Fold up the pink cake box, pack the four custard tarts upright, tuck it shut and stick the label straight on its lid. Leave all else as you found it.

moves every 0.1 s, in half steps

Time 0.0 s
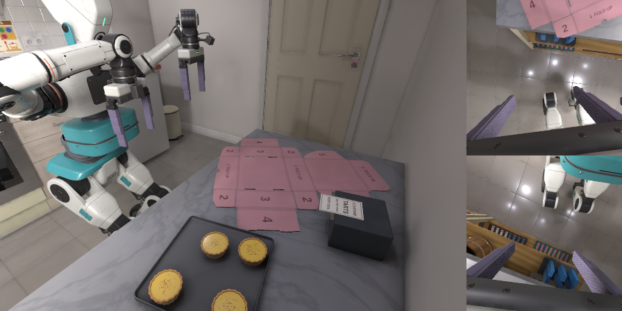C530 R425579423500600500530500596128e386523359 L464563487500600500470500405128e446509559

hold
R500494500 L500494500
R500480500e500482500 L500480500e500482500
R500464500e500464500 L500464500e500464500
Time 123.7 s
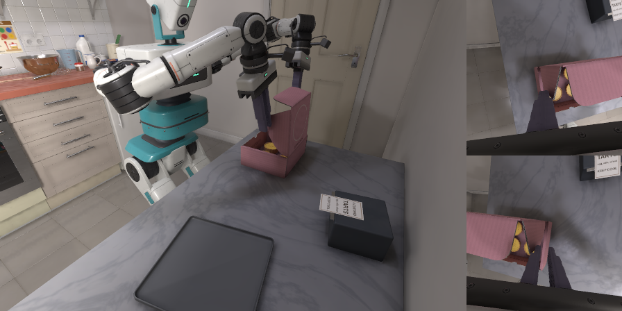C530 R528566410521596516447525419016e447529374 L558566457494596474448475419000e548507549

R511502524 L483502479
R499498496 L504496503
R487492462 L531492527
R483490437 L549490541e498506530
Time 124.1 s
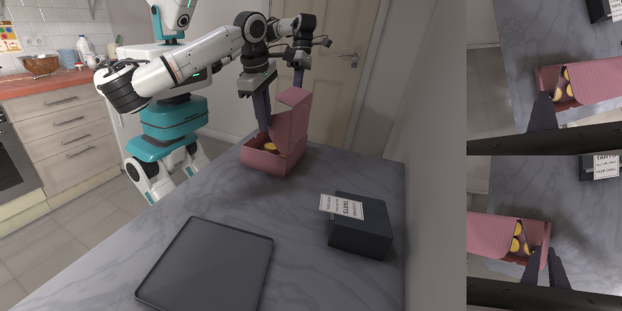C530 R527565406521596517447525419016e447529374 L561565459493596474448474419000e548507549

R491492434 L555494536e499506520
R504496444 L554496520e502506502
R529498464 L546498488e503500476
R549498485 L534498460
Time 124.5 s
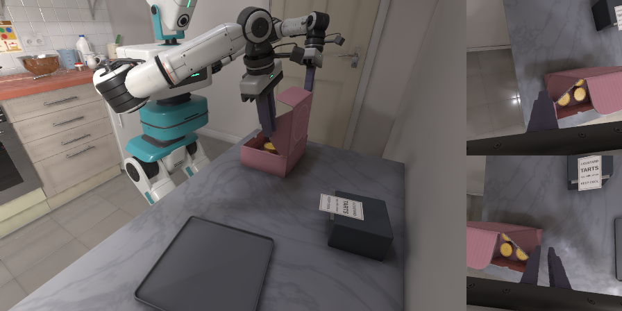C530 R530564396521596517447526419016e446528373 L572564460493596473448474419000e549508549

R547498497 L522498459
R534498501 L512498469
R518498503 L506498485
hold
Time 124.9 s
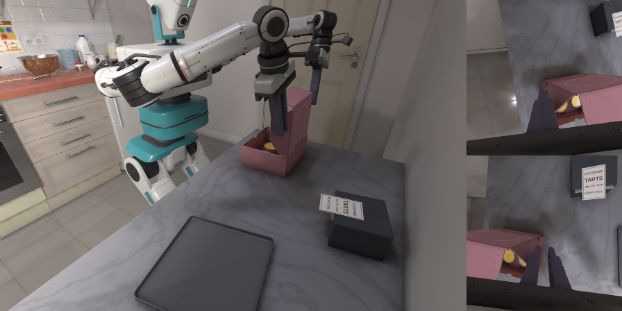C530 R536564396521596517447526419016e453526378 L575563455493596474448474419000e550507541

hold
hold
R507498507 L495498491
R516494516500498500500 L489494480
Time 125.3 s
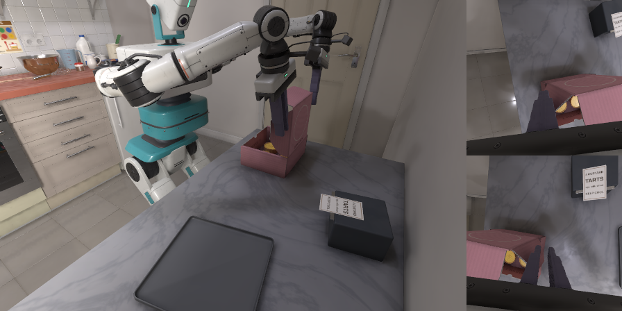C530 R537564397521596517447526419016e453526378 L574563453493596474448474419000e549507540

R521492523 L486492474
R521492525 L486492474
R517494523 L489496478500498500500
R513496520 L489498480
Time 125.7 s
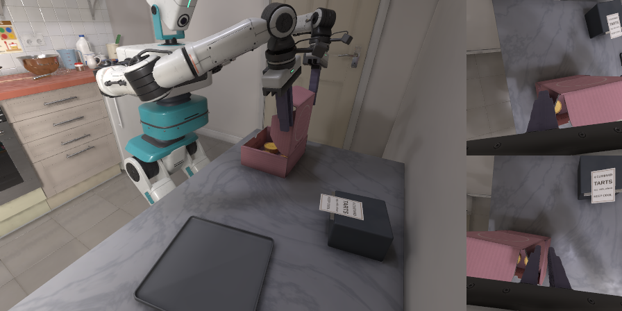C530 R541562401520597516448525418016e457525382 L571562449494596474448475418000e549506536

R510498516 L490498484
R508498513 L492498487
hold
hold
hold
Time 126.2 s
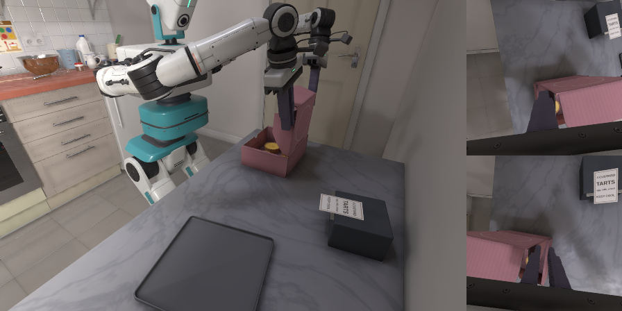C530 R542562402520597516448525418016e459524383 L571562447494597475449475418000e549506534

R499502510 L492502497
R494506513 L488506502
R487510520 L479510507
R480512523 L472512510
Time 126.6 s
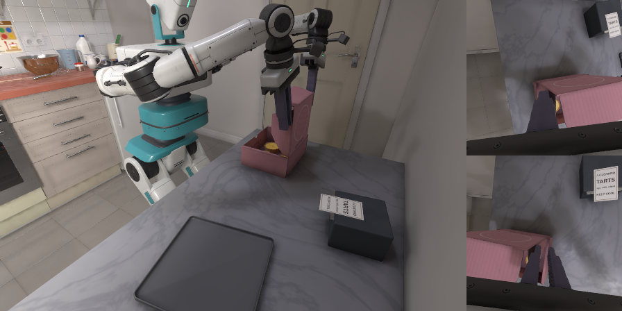C530 R540563404521597516447525419016e457525381 L569562449494596474449475418000e549506537

R472516528500498502500 L464516515502502500500
R465520533495498505500 L457520518507502497500e493488519
R460526537491498507500 L452526522511502495500
R458534537491498509500 L448534523513500496500
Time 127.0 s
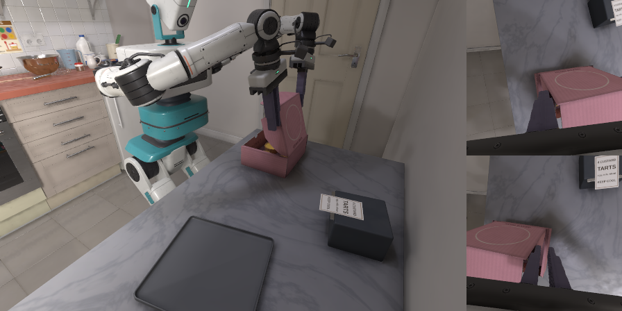C530 R532566408519598510447519417016e453526378 L561566454498598479448481417000e548504541

R458542537491498509500 L450540523513500496500
R461548535493498509500 L453546520511502495500
R467552532497498506500 L459552516
R474556527 L466556513
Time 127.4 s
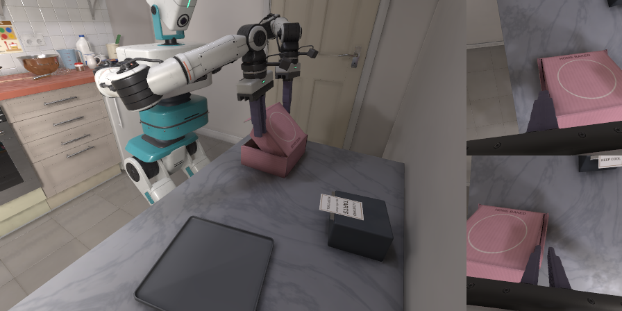C530 R523575414513599503446510416016e452529377 L552575459503599487447491416000e548503543

R481558522 L473558508e505514507
R488554516 L479552503
L490526499
R503500505 L497498495
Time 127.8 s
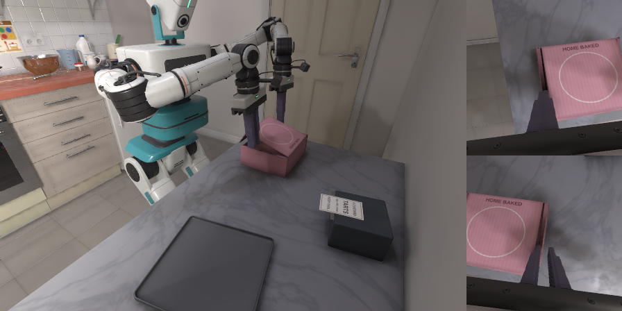C530 R520584416513599503446510416016e449534375 L549584461503599487447490416000e548506545

R510472499 L505470493
R515454496 L512452488
R517450492 L516450486
R516456488 L520456489
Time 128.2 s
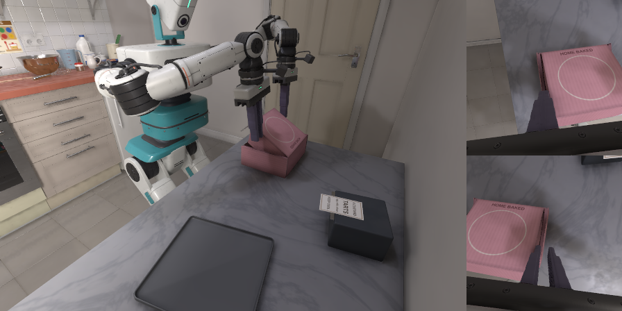C530 R522576415513599504447510416016e451530376 L551576460502599487447490416000e548504544

R504470474 L525470508
R487484462 L531486527
R483492461 L528492532e497504532
R486494470 L523494525e496500526
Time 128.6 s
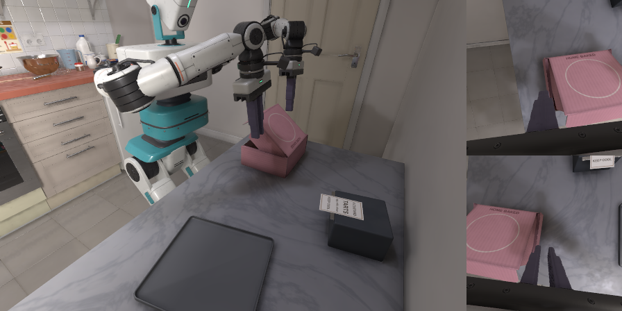C530 R521572408513599505447511416016e448529374 L557572464501599486447489416000e547504548

R492498483 L512498514
L503500505
L500500502500500500500
hold
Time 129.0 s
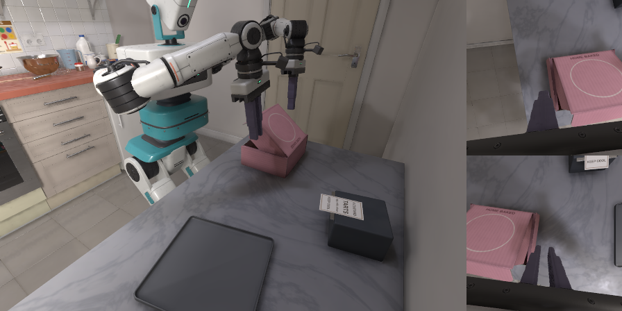C530 R520572406513599505447511416016e446529373 L559571466501599486447489416000e547504550

R500498500500500500534 L502500498
R498494500498492498500 L509506493497500504500
R496488501497480495500 L518512486495500505500
R493478503493462493500 L538520473490502511500
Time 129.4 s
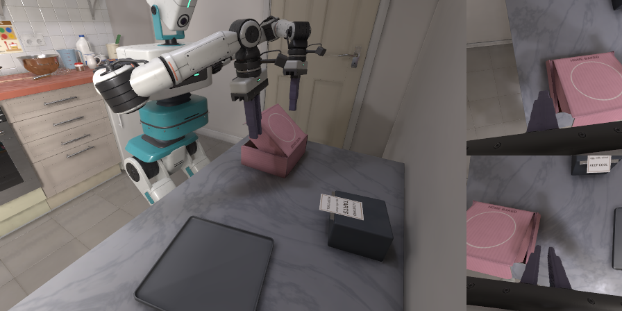C530 R520570406515599504453511412021e445528373 L561573464499599484447486416000e548506549

R491466507489444492500 L554530461486502516500
R489456507487430490500 L567538455483502520500
R488454510486422488500 L572540452481502520500
R497462522488424488500 L560536450482502516500e515540450
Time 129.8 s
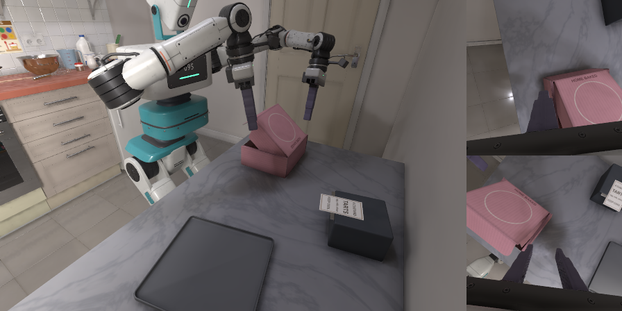C530 R518561407521598504502503400050e443525372 L574580455484595473449469420000e552516541

R507472537492432489500 L540532447486502512500
R522486562497438492500 L506530440491500507500
R535500582501442494500 L475528432495500503500
R543508593501444494500 L458526425
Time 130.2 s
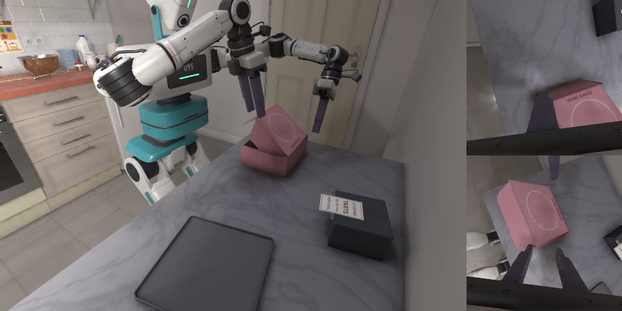C530 R522558420524596511549498413050e449525375 L577587442477591466451459423000e554522529

R545508597501446494500 L450528422
R542508591503450494500 L448526424
R537506580503454494500 L455524433e489504452
R526504558501466496500 L468516453e491500464
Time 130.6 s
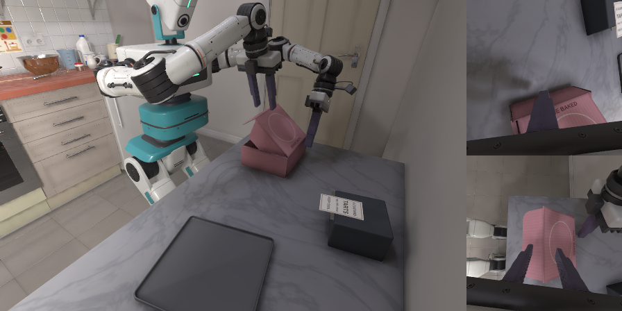C530 R531560440521595521579496438050e461526385 L566593426478591466451459423000e552524517

R515502536500480498500 L480510473
R508502517500490498500 L492504487
hold
hold
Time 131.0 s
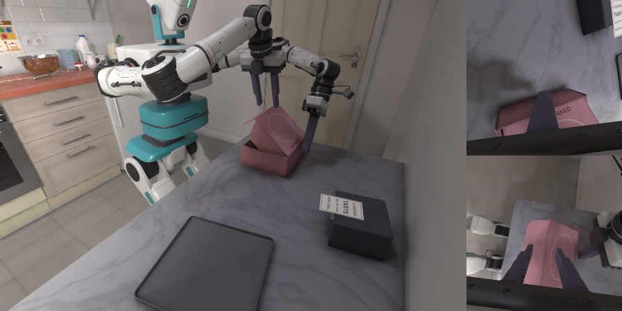C530 R533560445520595523584495447050e464526388 L563594422478591466451459423000e551524514

hold
R498508502497502492500 L498500502
R498518502490500482500 L493502503
R496526499480500471500 L493502505
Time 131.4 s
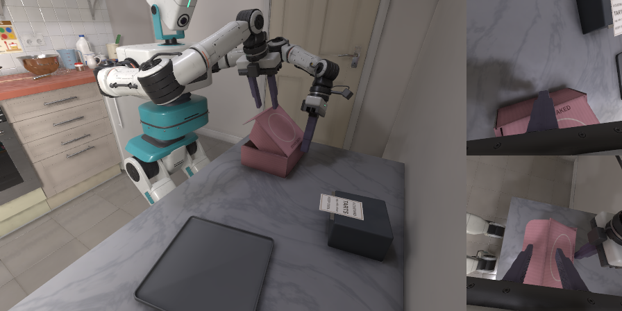C530 R533563445529594518583484447050e462527386 L562594422478591466451459423000e551524515

R494530501475500462500 L495500505
R496524501479500465500 L495500503
R502518498484500473500 L493502503
R509518495490500486500 L498502502500498500500
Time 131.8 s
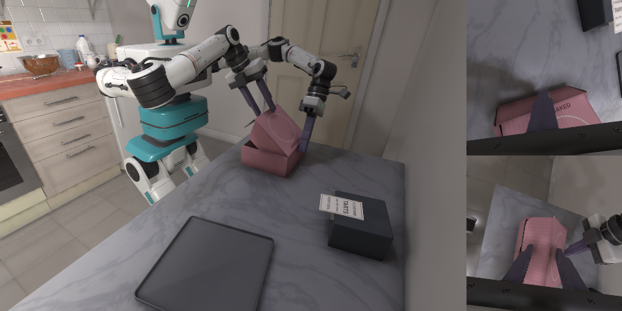C530 R533568445551586504576457451050e458529382 L561595423478591466451459423000e552524516

R513520492498500498500
R515522492507498511500 L500500500
R513522492510500516500
R509524495
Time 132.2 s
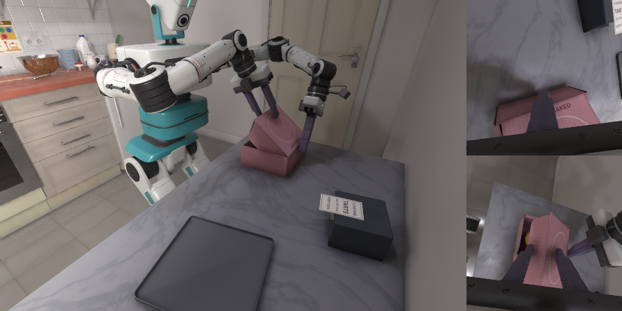C530 R535572443545589508579465450051e459531382 L561594423478591466451459423000e552524517

R502526498500500500500
R498524500495500493500
R496522501492500489500
R496522501492500487497
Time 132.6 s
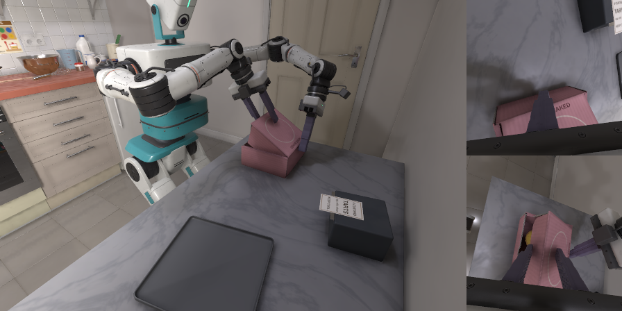C530 R535577444550586504577458451051e458534381 L561594423478591466451459423000e552524517

R496520501492500487496
R496520501492500487509
R493518503492500489500
R493516505492500487500
